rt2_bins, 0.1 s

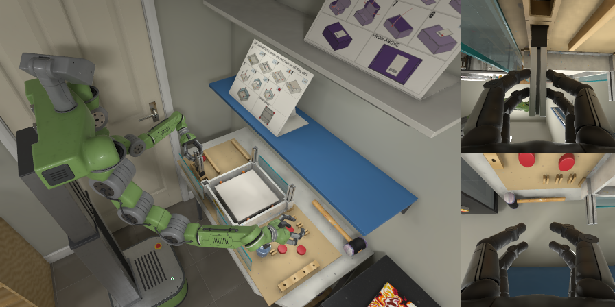R 642 -535 228, 87 0 -50, 0 100 0, 37, tips 18 -27 146, 18 27 146, -18 27 146, -18 -27 147. L 507 135 132, 3 -85 -53, 100 4 0, 20, tips 18 18 146, 18 -18 146, -18 -18 146, -18 18 146. Base. Camera 113 -908 1240, 36 61 -70, 86 -51 0

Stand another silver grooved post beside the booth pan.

0 128 128 128 128 128 128 179 128 128 128 128 128 128 128 128 128 128 128 128 128 128 138 128 128 128 244 128 128 128 128 128 128 128 128 128 128 128 128 128 128 128
